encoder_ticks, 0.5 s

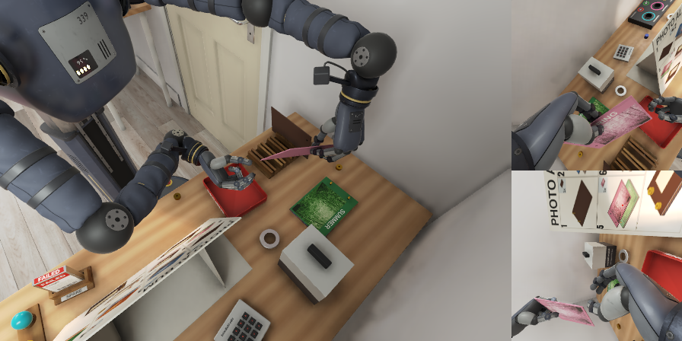R joints 51 11 -111 101 -34 -107 -121, 483 16 183, 88 36 31, 48 -65 -59, 18, tips 15 31 124, 23 64 126, 6 63 125, -10 41 66, -21 39 59. L joints 85 14 -76 48 92 -88 -9, 627 83 272, -46 17 -87, -58 69 43, 0, tips 14 -41 124, 24 -52 126, 6 -53 125, -10 -43 56, -22 -42 51. Torso joints 761. Base. Camera 640 -339 743, -20 53 -82, 92 40 3
2623,2168,790,3194,1665,828,670,18,15,31,124,23,64,126,6,63,125,-10,41,66,-21,39,59,3012,2205,1186,2593,3089,1049,1944,0,14,-41,124,24,-52,126,6,-53,125,-10,-43,56,-22,-42,51,761,0,0,2048

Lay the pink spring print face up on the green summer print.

2623,2168,790,3194,1665,828,670,18,15,30,124,23,63,126,6,64,125,-10,40,66,-21,40,59,3002,2177,1179,2548,3075,1063,1960,0,17,-57,118,22,-44,123,5,-47,121,-10,-43,56,-22,-42,51,761,0,0,2048
